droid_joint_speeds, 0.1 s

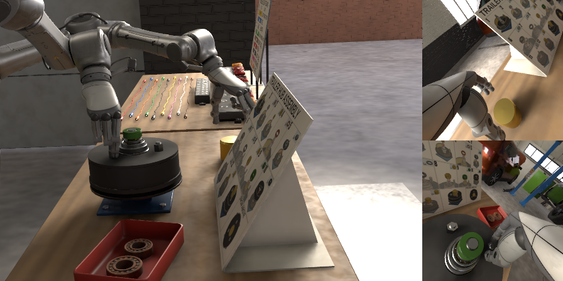R joints 124 33 -102 111 109 -96 164, 558 -40 138, 0 1 -100, 29 -96 0, 7, tips 16 34 134, 17 67 135, 7 47 74, -11 43 65. L joints 94 58 -92 76 103 -45 7, 818 276 102, -1 0 -100, -88 48 1, 88, tips 10 1 134, 26 -103 135, 7 -103 136, -11 -43 71. Torso joints 545. Base. Camera 790 -1103 487, -2 95 -30, 100 1 -4

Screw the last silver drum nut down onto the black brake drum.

[0.06, 0.37, -0.06, 0.74, -0.97, 0.46, -1.08, 0.92, -0.003, -0.014, 0.002, 0.000, 0.015, 0.005, 0.000, 0.000, 0.000, 0.000, 0.000, 0.000, 0.03, 0.00, 0.00, 0.01, 0.00, -0.02, 0.01, 0.15, 0.000, 0.000, 0.000, 0.000, 0.000, 0.000, 0.000, 0.000, 0.000, 0.000, 0.000, 0.000, -0.014, 0.000, 0.000, 0.00]
